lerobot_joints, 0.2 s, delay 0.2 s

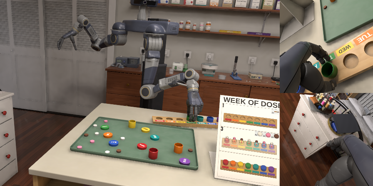R joints 80 78 -53 115 68 -100 36, 420 -370 1101, 0 0 -100, 97 -26 0, 96, tips 15 -12 123, 21 106 124, 4 106 125, -13 107 122, -28 104 102. L joints 67 11 43 107 21 -92 -48, 72 574 838, 0 0 -100, -51 -86 0, 47, tips 15 -16 124, 24 -78 125, 6 -78 125, -10 -41 61, -22 -40 55. Torso joints 576. Base. Camera 1013 1368 1290, -57 -77 -27, -81 58 7
{"right_j1.pos": 79.7, "right_j2.pos": 78.4, "right_j3.pos": -53.2, "right_j4.pos": 114.8, "right_j5.pos": 67.6, "right_j6.pos": -100.0, "right_j7.pos": 36.3, "right_grip.pos": 100, "right_thumb_x.pos": 15.0, "right_thumb_y.pos": -12.1, "right_thumb_z.pos": 123.1, "right_index_x.pos": 21.1, "right_index_y.pos": 105.7, "right_index_z.pos": 124.2, "right_middle_x.pos": 4.0, "right_middle_y.pos": 106.4, "right_middle_z.pos": 125.3, "right_ring_x.pos": -12.5, "right_ring_y.pos": 106.7, "right_ring_z.pos": 121.6, "right_little_x.pos": -28.1, "right_little_y.pos": 104.4, "right_little_z.pos": 102.2, "left_j1.pos": 67.4, "left_j2.pos": 11.4, "left_j3.pos": 43.5, "left_j4.pos": 107.3, "left_j5.pos": 20.6, "left_j6.pos": -91.8, "left_j7.pos": -47.7, "left_grip.pos": 49, "left_thumb_x.pos": 14.8, "left_thumb_y.pos": -16.0, "left_thumb_z.pos": 124.2, "left_index_x.pos": 24.0, "left_index_y.pos": -78.1, "left_index_z.pos": 125.3, "left_middle_x.pos": 5.9, "left_middle_y.pos": -78.2, "left_middle_z.pos": 125.0, "left_ring_x.pos": -10.3, "left_ring_y.pos": -40.5, "left_ring_z.pos": 61.1, "left_little_x.pos": -22.1, "left_little_y.pos": -39.8, "left_little_z.pos": 54.7, "t1.pos": 576.0, "forward.pos": 0.0, "left.pos": 0.0, "turn_left.pos": 0.0}

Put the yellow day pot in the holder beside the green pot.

{"right_j1.pos": 79.7, "right_j2.pos": 78.3, "right_j3.pos": -53.2, "right_j4.pos": 114.7, "right_j5.pos": 67.6, "right_j6.pos": -100.0, "right_j7.pos": 36.2, "right_grip.pos": 100, "right_thumb_x.pos": 14.9, "right_thumb_y.pos": -12.0, "right_thumb_z.pos": 123.1, "right_index_x.pos": 21.1, "right_index_y.pos": 105.6, "right_index_z.pos": 124.3, "right_middle_x.pos": 3.9, "right_middle_y.pos": 106.3, "right_middle_z.pos": 125.3, "right_ring_x.pos": -12.6, "right_ring_y.pos": 106.7, "right_ring_z.pos": 121.6, "right_little_x.pos": -28.2, "right_little_y.pos": 104.3, "right_little_z.pos": 102.2, "left_j1.pos": 64.5, "left_j2.pos": 12.5, "left_j3.pos": 41.6, "left_j4.pos": 112.9, "left_j5.pos": 18.3, "left_j6.pos": -96.1, "left_j7.pos": -41.9, "left_grip.pos": 50, "left_thumb_x.pos": 15.0, "left_thumb_y.pos": -15.7, "left_thumb_z.pos": 124.2, "left_index_x.pos": 24.0, "left_index_y.pos": -78.3, "left_index_z.pos": 125.2, "left_middle_x.pos": 5.9, "left_middle_y.pos": -78.4, "left_middle_z.pos": 125.0, "left_ring_x.pos": -10.2, "left_ring_y.pos": -40.4, "left_ring_z.pos": 64.5, "left_little_x.pos": -21.8, "left_little_y.pos": -40.6, "left_little_z.pos": 57.7, "t1.pos": 576.0, "forward.pos": 0.0, "left.pos": 0.0, "turn_left.pos": 0.0}
